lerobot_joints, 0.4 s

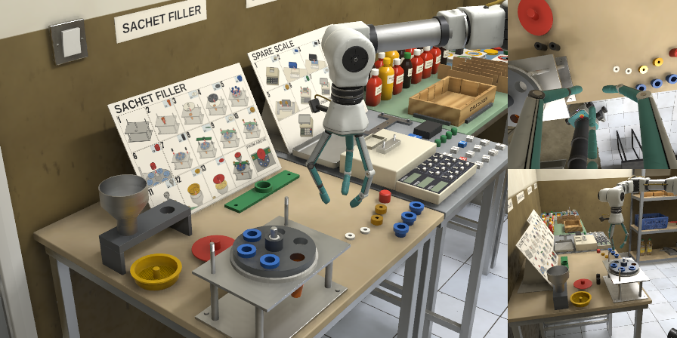R joints 81 86 -85 105 -92 86 -3, 406 -442 151, 0 0 -100, -93 -37 0, 47, tips 0 -30 200, 26 15 200, -26 15 199. Torso joints 431. Base. Camera 372 715 776, 16 -88 -44, -98 -18 -1
{"j1.pos": 81.1, "j2.pos": 86.0, "j3.pos": -85.3, "j4.pos": 105.1, "j5.pos": -92.0, "j6.pos": 85.7, "j7.pos": -2.6, "grip.pos": 27, "thumb_x.pos": 0.0, "thumb_y.pos": -30.0, "thumb_z.pos": 199.6, "index_x.pos": 25.8, "index_y.pos": 15.3, "index_z.pos": 199.9, "middle_x.pos": -25.8, "middle_y.pos": 14.9, "middle_z.pos": 199.1, "t1.pos": 430.7, "forward.pos": 0.0, "left.pos": 0.0, "turn_left.pos": 0.0}

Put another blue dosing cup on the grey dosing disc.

{"j1.pos": 78.2, "j2.pos": 99.5, "j3.pos": -91.2, "j4.pos": 107.1, "j5.pos": -92.1, "j6.pos": 76.9, "j7.pos": -24.8, "grip.pos": 27, "thumb_x.pos": 0.0, "thumb_y.pos": -30.0, "thumb_z.pos": 199.6, "index_x.pos": 25.7, "index_y.pos": 15.3, "index_z.pos": 200.0, "middle_x.pos": -25.1, "middle_y.pos": 15.1, "middle_z.pos": 199.0, "t1.pos": 428.1, "forward.pos": -0.1, "left.pos": 0.0, "turn_left.pos": 0.0}
